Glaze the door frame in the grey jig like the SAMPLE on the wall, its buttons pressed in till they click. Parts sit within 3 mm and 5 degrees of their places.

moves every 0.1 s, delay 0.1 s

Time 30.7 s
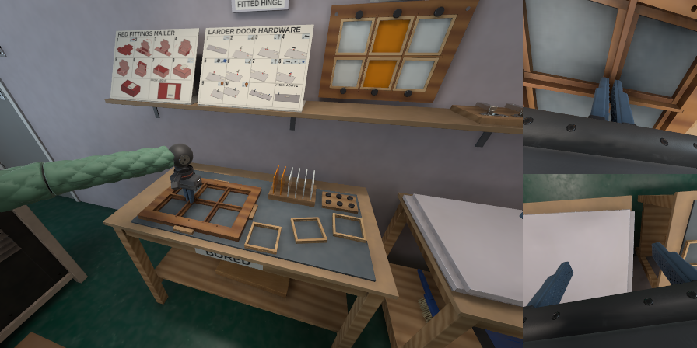C532 R647571323500600500401500511110e691558213 L421634413499600500404499527005e332564327 E506532

L500501499500500499500
hold
hold
L500500499500500500523
hold
hold
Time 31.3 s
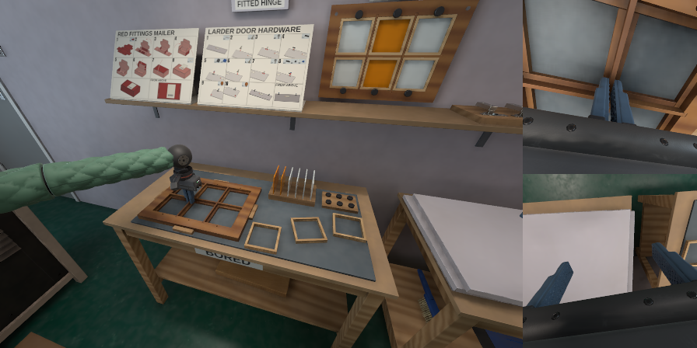C532 R647571323500600500401500511110e691558213 L421635414500600500404500527005e331565327 E506532

L499499499
hold
hold
L499495500
L499486499
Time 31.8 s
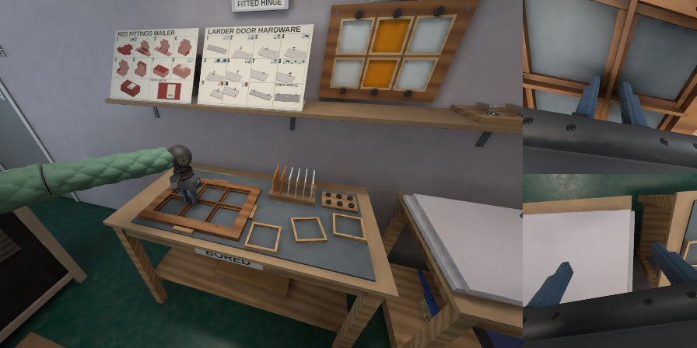C532 R647571323500600500401500511110e691558213 L421635413500600500404500527028e331565327 E506532

L505478500501500500500
L516473504503500499500e509492511
Re501498504 L529473508504500499500e515491518
L539478510505500499500e520493524
L546484511505500498500
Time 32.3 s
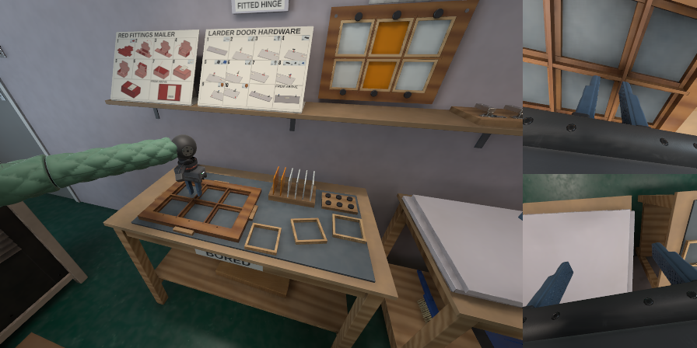C532 R647572323500600500401500511110e691558213 L430624416501600504404500527028e334561330 E506532

L548483512506500498500
L547483512506500498500
L547484511506500498500e529497527
L548484512507500498500e531495527
L549484512507500498500
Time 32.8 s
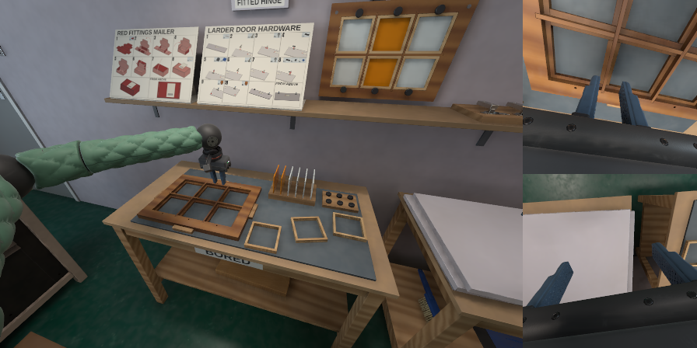C532 R646570323500600500401500511110e691559213 L456615422504599515404500527028e347558343 E506532

L547484512506500498500
L548484512506500498500
L548483512507500498500e537494525
L548484511507500498500
L547485510506500498500
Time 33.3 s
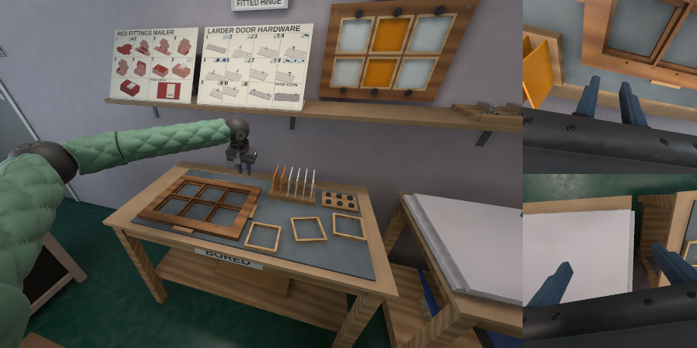C532 R646571323500600500401500511110e691559213 L482608429507596526404500527028e364556356 E506532

L549488508505500498500
L546492504504500499500e538500519
L543497498503500499500e535499516
L533501495502500499500
L523503494
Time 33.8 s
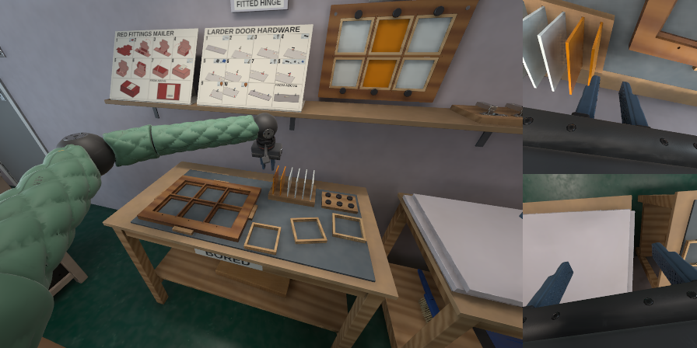C532 R646572323500600500401500511110e691559213 L506604431509594532404500526028e382555366 E506532

L513501496
L504500498
hold
hold
hold
L501509503
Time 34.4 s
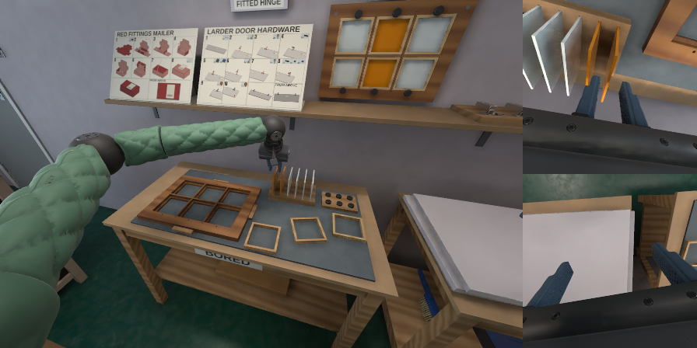C532 R646571323500600500401500511110e691559213 L511605430509594533404500527028e388556368 E506532

L502518507
L502520507
L501514505
L500507502501500500500e506505502
Le505499502
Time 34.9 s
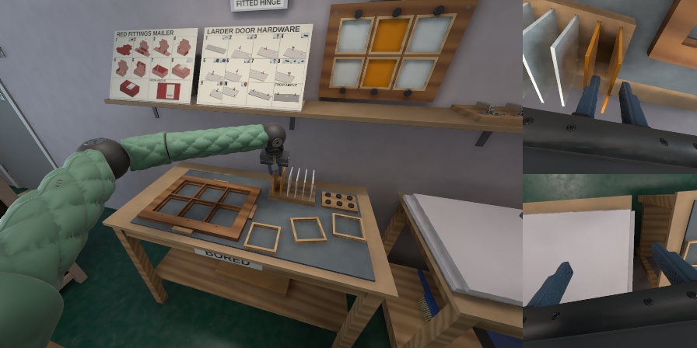C532 R646571323500600500401500511110e691559213 L512613433509594533404500527028e390560368 E506532

Re501498504
L499499499
hold
hold
hold
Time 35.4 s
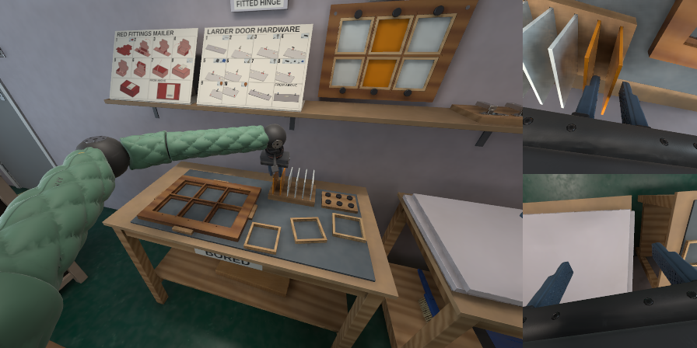C532 R646571323500600500401500511110e691558213 L512614433509594533404500527028e390558369 E506532

L499498500
hold
hold
hold
L499498499500500500472
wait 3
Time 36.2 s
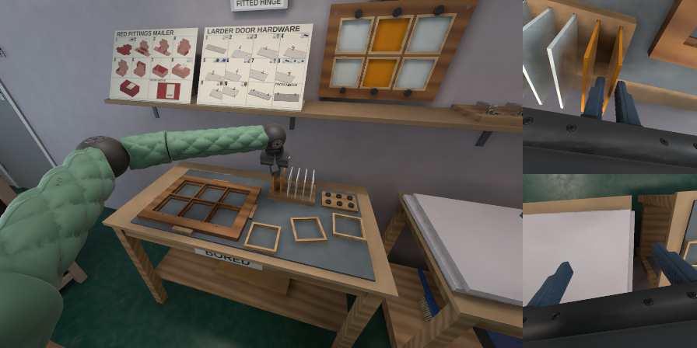C532 R646571323500600500401500511110e691558213 L512614433509594533404500527005e390558369 E506532

L499495500
L499488500
L499480499
L499474499
L492475498500499498500
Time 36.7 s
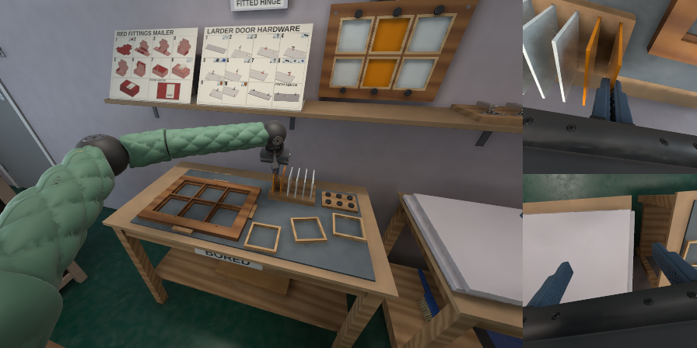C532 R646571323500600500401500511110e691558213 L512610433509594533404500527003e390556369 E506532

L478479496500498495500
L464488495499496492500
L456497494498495490500
L453503493498495489500e454516476
Re500498503 L451504493499495489500e451514472
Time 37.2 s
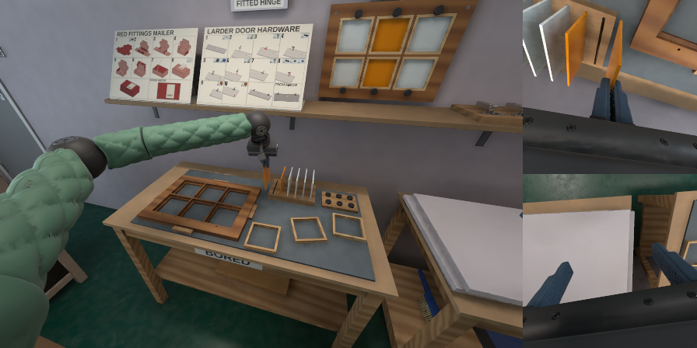C532 R646571323500600500401500511110e691558213 L499602432517593533403510521003e375557362 E506532

L451503493499495489500e452513469
L452504493499495489500e457515469
L451502494499495489500e457511466
L450504494498495489500
L451502494498495489500
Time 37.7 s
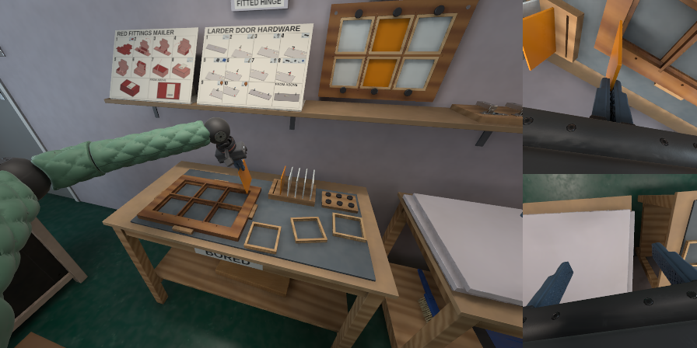C532 R646571323500600500401500511110e691558213 L474604429532589533405530512003e348563345 E506532

L452503493499496489500
L451504493499495489500
L451503494499495489500e469505461
L453504494499495489500e472502462
L460507495499496490500e478502468
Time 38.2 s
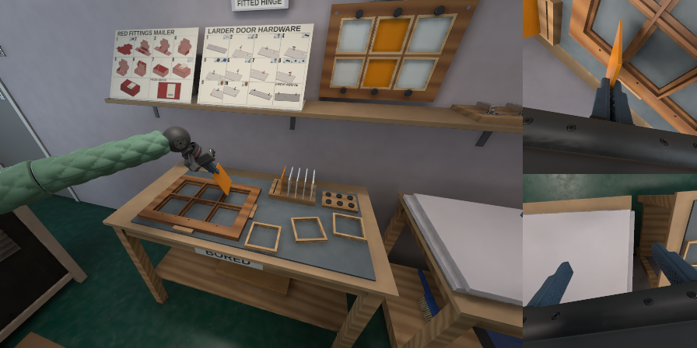C532 R647571323500600500401500511110e691558213 L448606426547581535413549502003e328568323 E506532

L470511496499497493500
L485513498
L495510499
L499505499
hold
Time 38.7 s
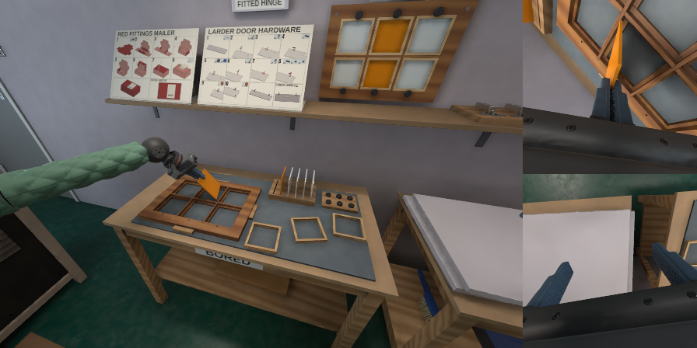C532 R647571323500600500401500511110e691558213 L436613424553577536418557498003e321569312 E506532

hold
L499502499500500499500
L500506500500502499500
L504508502500509499500
L509506504500516500500
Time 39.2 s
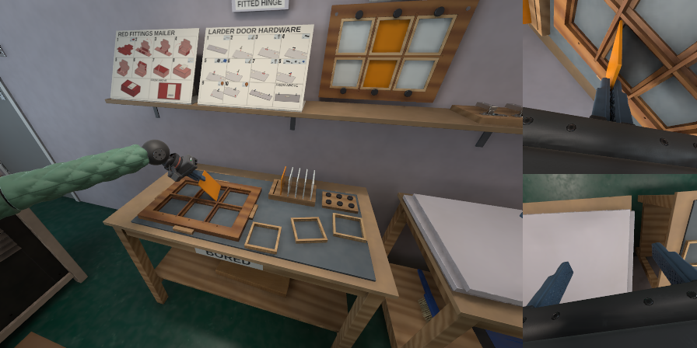C532 R647571323500600500401500511110e691558213 L436614425554577534418558500003e321570312 E506532

L511504505500519500500
L511501505500518500500
L506499502500511500500
L502499500
hold
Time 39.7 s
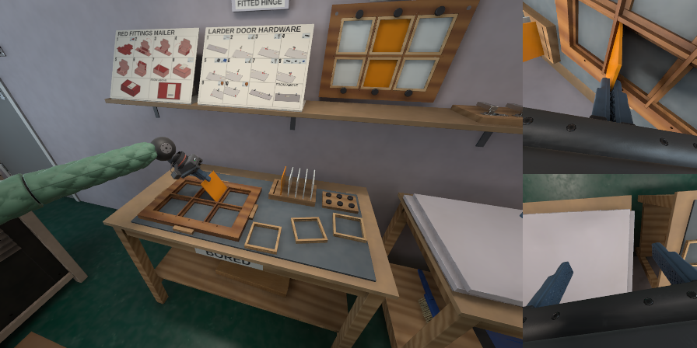C532 R647571323500600500401500511110e691558213 L440616427561577519421558522003e326573319 E506532

hold
L500499499500500499525
hold
hold
L499499499500500500500
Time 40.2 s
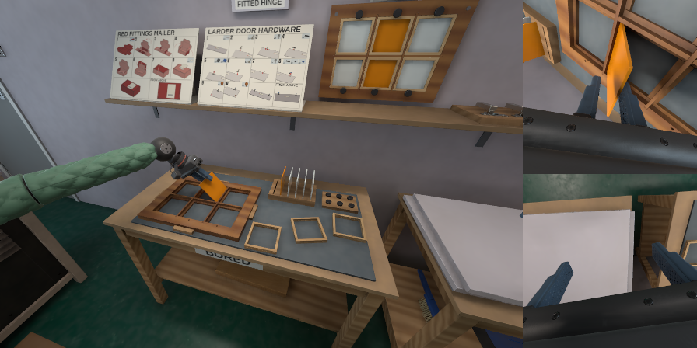C532 R647571323500600500401500511110e691558213 L440617427562576519422558522028e326574319 E506532

L498499499
L492503501
L485507503
L481511505
L482514504
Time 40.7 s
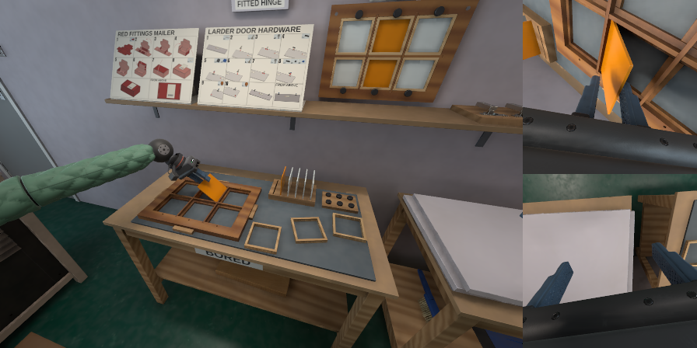C532 R647571323500600500401500511110e691558213 L435620428562577519421558522028e325575317 E506532

L487515503
L492515502e502503502
L496514501
L497511500
L496507500
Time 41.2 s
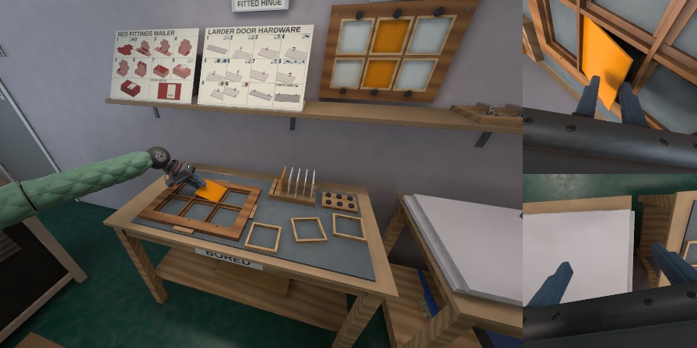C532 R647571323500600500401500511110e691558213 L431627430562576519422558522028e325576316 E506532

L495501500
L493498501
L492498502
L494498501
hold
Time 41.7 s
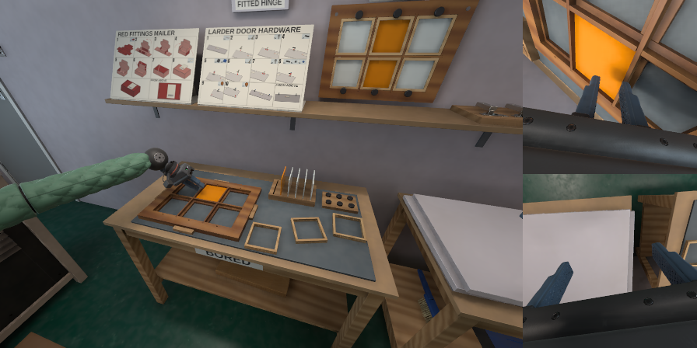C532 R647571323500600500401500511110e691559213 L428628430562576519422558522028e325577316 E506532

L499499499
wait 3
L500489499
L502479499
L511473500501500502500
L524474500502500505500
